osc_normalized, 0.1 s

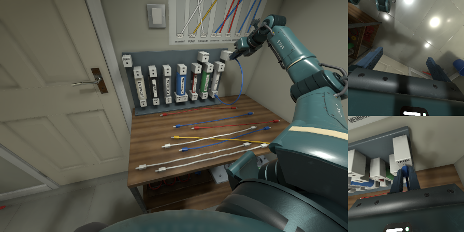R 504 -718 323, 72 -25 -65, -34 -94 -1, 15. L 300 379 210, 0 -1 -100, 1 100 -1, 110. Base. Head -34 38. Camera 100 -48 459, 66 -44 -61, -56 -83 0

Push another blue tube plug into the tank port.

[0.013, -0.003, 0.000, 0.000, 0.000, 0.000, 1.00, 0.000, 0.000, 0.000, 0.000, 0.000, 0.000, -1.00, 0.000, 0.000, 0.000, 0.000, 0.000]
